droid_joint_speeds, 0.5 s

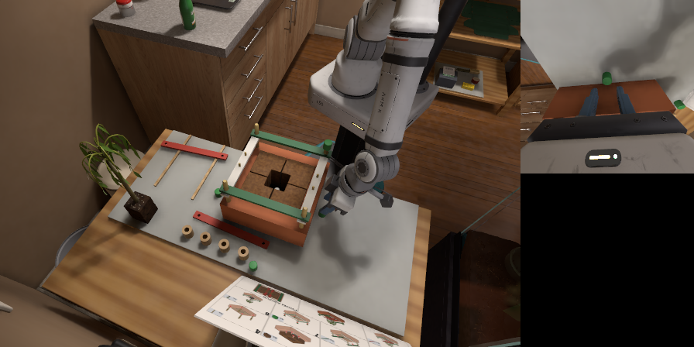R joints -38 36 118 -32 35 131, 453 217 75, 13 -29 -95, 91 41 0, 34. Torso joints 489. Camera 857 387 797, -39 -42 -82, -72 70 -1

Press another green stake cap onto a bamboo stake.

[0.00, 0.16, -0.01, -0.12, -0.14, 0.15, 0.69, 0.000]
